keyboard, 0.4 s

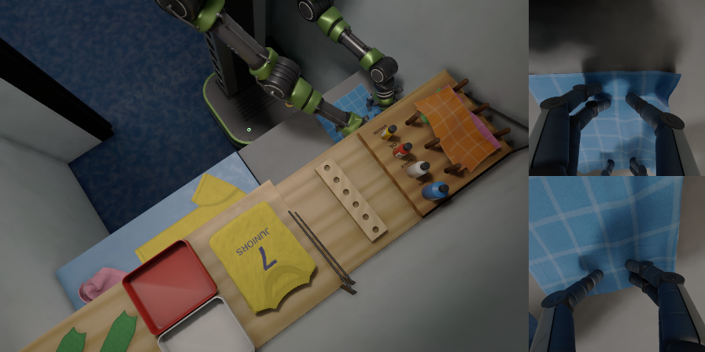R 305 1379 432, 1 100 -1, 44 -1 -90, 32, tips 0 -28 145, 12 20 147, -12 24 147. L 443 1379 533, 0 100 0, 44 0 -90, 26, tips 0 21 147, 12 -29 147, -12 -15 147. Base. Camera 1376, 0 98 19, 100 0 0

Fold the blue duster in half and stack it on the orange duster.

R> x32 thumb 0 24 -8 index 0 -17 -6 middle 0 -20 -6 L> x14 thumb 0 -5 -1 middle 0 6 0
